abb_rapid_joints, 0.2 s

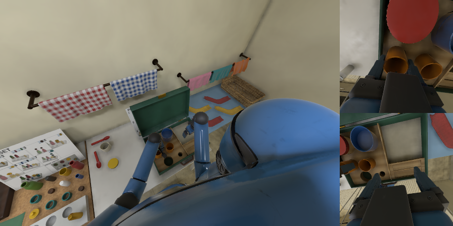R joints 30 -7 128 6 -112 -27, 396 -357 213, 17 0 -99, 0 -100 0, 94. L joints -45 16 79 -1 -94 45, 429 -107 88, 0 0 -100, 0 -100 0, 61. Torso joints 785. Base. Head -29 51. Camera 140 -37 925, 53 -31 -79, -49 -87 1
T_ROB_R: MoveAbsJ [29.6,-6.7,128.4,5.8,-111.5,-27.0], vmax, fine, tool0;
T_ROB_R: g_MoveTo 93.9;
T_ROB_L: MoveAbsJ [-45.2,16.0,78.7,-1.3,-93.6,44.9], vmax, fine, tool0;
T_ROB_L: g_MoveTo 61.1;
Set_torso [784.6];
Set_base [0.0,0.0,0.0];
Set_head [-29.4,50.9];

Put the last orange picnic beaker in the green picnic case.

T_ROB_L: MoveAbsJ [-45.3,16.1,77.6,-1.3,-92.6,45.0], vmax, fine, tool0;
T_ROB_L: g_MoveTo 56.7;
Set_base [0.1,0.0,0.0];
